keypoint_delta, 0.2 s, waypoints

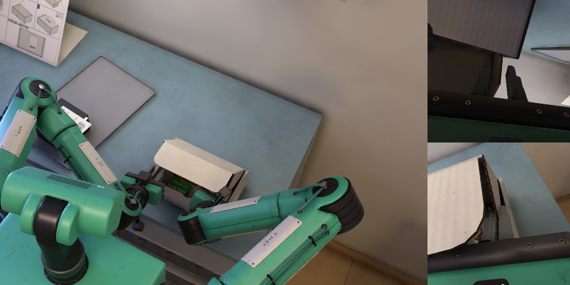R 144 1414 826, 42 50 76, 85 9 -53, 2. L -47 1422 893, 36 40 84, -93 10 35, 24. Base. Camera 2356, 6 82 57, 100 -8 0

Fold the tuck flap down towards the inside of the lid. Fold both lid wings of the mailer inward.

R500500500504500497496500502 L472494491488504505517503491 B500500500
